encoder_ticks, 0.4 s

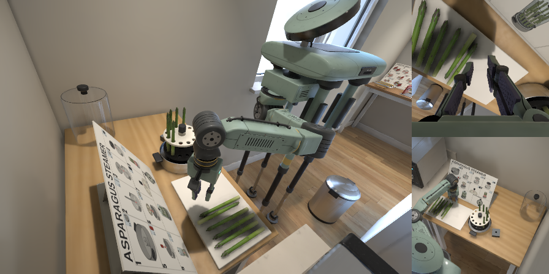R joints -70 105 82 85 -105 -103 124, 709 247 940, -6 0 -100, 64 -77 -4, 26. Torso joints 604. Base. Camera 925 543 1423, -45 -67 -59, -87 47 12
1248,3238,2977,3010,852,877,3455,26,604,0,0,2048

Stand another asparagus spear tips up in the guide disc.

1223,3192,2977,3034,894,887,3865,26,604,0,0,2048
